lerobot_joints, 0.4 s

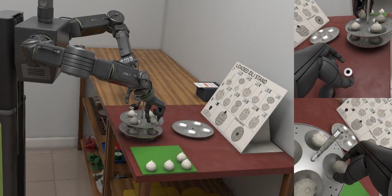R joints 107 55 -122 110 73 -36 32, 533 -189 89, 0 -1 -100, 84 54 0, 17, tips 13 18 104, 12 59 106, 5 36 56, -8 35 50, -18 34 45. L joints 103 45 -128 120 54 -18 79, 441 48 63, -23 -41 -88, -87 49 0, 27, tips 12 -12 104, 13 -66 105, 6 -36 62, -8 -34 56, -18 -32 50. Torso joints 715. Base. Camera 463 -1672 703, 2 94 -33, 100 1 9
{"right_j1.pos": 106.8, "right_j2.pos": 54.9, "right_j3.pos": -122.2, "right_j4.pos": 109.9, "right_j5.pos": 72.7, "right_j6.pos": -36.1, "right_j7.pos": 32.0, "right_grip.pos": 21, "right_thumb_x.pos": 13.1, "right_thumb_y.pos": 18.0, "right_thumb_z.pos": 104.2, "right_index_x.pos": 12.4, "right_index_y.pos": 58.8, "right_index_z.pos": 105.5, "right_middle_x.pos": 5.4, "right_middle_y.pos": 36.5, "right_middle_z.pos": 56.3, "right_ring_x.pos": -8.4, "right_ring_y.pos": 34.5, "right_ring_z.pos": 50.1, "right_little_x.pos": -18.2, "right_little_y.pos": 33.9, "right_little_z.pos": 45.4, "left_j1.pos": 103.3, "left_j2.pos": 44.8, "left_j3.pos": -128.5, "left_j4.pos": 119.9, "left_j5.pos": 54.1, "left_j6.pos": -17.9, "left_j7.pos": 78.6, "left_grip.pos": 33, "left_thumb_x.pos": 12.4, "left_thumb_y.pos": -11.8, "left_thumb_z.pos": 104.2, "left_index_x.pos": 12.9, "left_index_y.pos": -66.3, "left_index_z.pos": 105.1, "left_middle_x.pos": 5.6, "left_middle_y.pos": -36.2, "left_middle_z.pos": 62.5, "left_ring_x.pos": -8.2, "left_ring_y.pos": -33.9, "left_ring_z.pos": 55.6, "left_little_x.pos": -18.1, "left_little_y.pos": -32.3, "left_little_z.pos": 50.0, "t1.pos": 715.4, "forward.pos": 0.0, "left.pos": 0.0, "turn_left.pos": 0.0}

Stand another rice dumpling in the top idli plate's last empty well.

{"right_j1.pos": 106.5, "right_j2.pos": 53.6, "right_j3.pos": -122.5, "right_j4.pos": 110.6, "right_j5.pos": 70.6, "right_j6.pos": -35.8, "right_j7.pos": 35.3, "right_grip.pos": 3, "right_thumb_x.pos": 12.1, "right_thumb_y.pos": 24.0, "right_thumb_z.pos": 103.2, "right_index_x.pos": 13.2, "right_index_y.pos": 52.7, "right_index_z.pos": 104.1, "right_middle_x.pos": 5.4, "right_middle_y.pos": 37.4, "right_middle_z.pos": 55.4, "right_ring_x.pos": -8.4, "right_ring_y.pos": 35.5, "right_ring_z.pos": 49.2, "right_little_x.pos": -17.9, "right_little_y.pos": 33.9, "right_little_z.pos": 45.2, "left_j1.pos": 103.1, "left_j2.pos": 44.9, "left_j3.pos": -128.4, "left_j4.pos": 119.9, "left_j5.pos": 54.0, "left_j6.pos": -17.9, "left_j7.pos": 78.6, "left_grip.pos": 33, "left_thumb_x.pos": 12.5, "left_thumb_y.pos": -11.7, "left_thumb_z.pos": 104.2, "left_index_x.pos": 12.9, "left_index_y.pos": -66.3, "left_index_z.pos": 105.8, "left_middle_x.pos": 5.6, "left_middle_y.pos": -36.2, "left_middle_z.pos": 62.0, "left_ring_x.pos": -8.3, "left_ring_y.pos": -33.2, "left_ring_z.pos": 55.1, "left_little_x.pos": -18.0, "left_little_y.pos": -32.3, "left_little_z.pos": 49.9, "t1.pos": 716.0, "forward.pos": 0.0, "left.pos": 0.0, "turn_left.pos": 0.0}
